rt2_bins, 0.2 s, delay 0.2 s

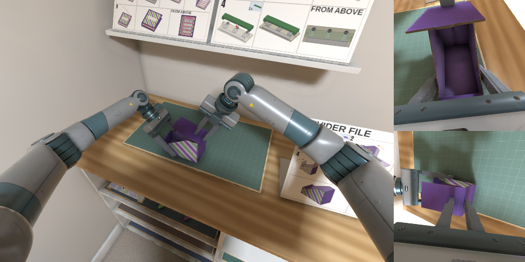R 649 91 141, 10 42 -90, -21 -87 -44, 28. L 676 196 28, -16 -65 -74, -97 24 0, 96. Base. Head 10 43. Camera 138 16 648, 71 13 -69, 18 -98 0

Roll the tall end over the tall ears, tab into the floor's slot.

0 128 128 128 128 128 128 199 129 132 133 128 128 128 64 128 128 128 128 128
